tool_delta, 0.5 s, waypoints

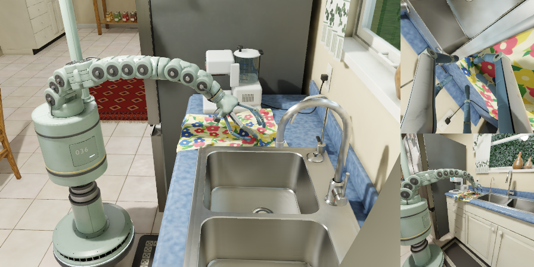R 204 718 1269, 71 69 -14, 8 12 99, 67, tips 0 -44 192, 34 -11 192, 17 24 192, -27 37 191, -44 -14 192. Camera 1707, -1 49 87, 100 2 0

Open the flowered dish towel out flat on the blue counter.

R500500500500500500511t500500500i510497500m510514500r500500500l500500500
